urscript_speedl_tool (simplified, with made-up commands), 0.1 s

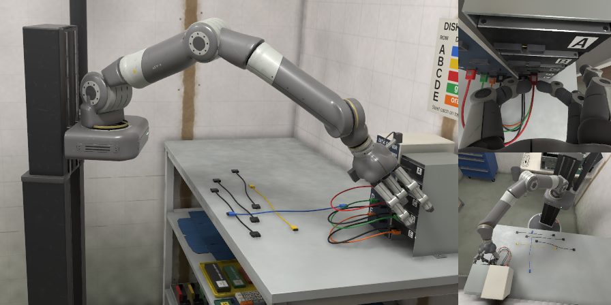R 450 476 1390, 60 78 18, 28 1 -96, 7, tips 0 -17 159, 30 95 176, 0 13 161, -30 94 176. Base. Camera 613, 1 26 97, 100 -5 0

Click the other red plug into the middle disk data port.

speedl(in_tool([0.004, -0.001, 0.003, 0.00, 0.00, 0.00]), a=5)
rq_move(255)
set_thumb([0.000, 0.000, 0.000])
set_index([0.000, 0.000, 0.000])
set_middle([0.000, 0.000, 0.000])
set_ring([0.000, 0.000, 0.000])
set_base([0.000, 0.000, 0.00])
